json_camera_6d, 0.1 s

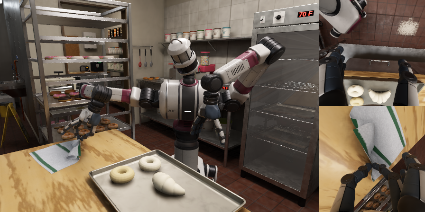R -369 145 989, -48 86 21, -87 -43 -22, 0, tips 0 -9 146, 23 78 145, 0 8 148, -23 80 145. L 215 131 924, 0 97 24, 61 19 -77, 126, tips 0 76 145, 23 -74 147, 0 -74 147, -23 -74 147. Camera 1350, 0 -97 -24
{"right": {"position": [-0.369, 0.145, 0.989], "rotation": [0.103, 0.286, -0.953, -0.874, -0.432, -0.224], "gripper": 0.000, "thumb": [0.000, -0.009, 0.146], "index": [0.023, 0.078, 0.145], "middle": [0.000, 0.008, 0.148], "ring": [-0.023, 0.080, 0.145]}, "left": {"position": [0.215, 0.131, 0.924], "rotation": [0.796, -0.146, 0.588, 0.606, 0.194, -0.772], "gripper": 0.126, "thumb": [0.000, 0.076, 0.145], "index": [0.023, -0.074, 0.147], "middle": [0.000, -0.074, 0.147], "ring": [-0.023, -0.074, 0.147]}}

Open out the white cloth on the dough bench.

{"right": {"position": [-0.369, 0.145, 0.988], "rotation": [0.102, 0.286, -0.953, -0.873, -0.433, -0.223], "gripper": 0.000, "thumb": [0.000, 0.005, 0.139], "index": [0.023, 0.078, 0.145], "middle": [0.000, -0.013, 0.138], "ring": [-0.023, 0.079, 0.145]}, "left": {"position": [0.215, 0.130, 0.924], "rotation": [0.796, -0.146, 0.588, 0.606, 0.193, -0.772], "gripper": 0.126, "thumb": [0.000, 0.076, 0.145], "index": [0.023, -0.074, 0.147], "middle": [0.000, -0.074, 0.147], "ring": [-0.023, -0.074, 0.147]}}
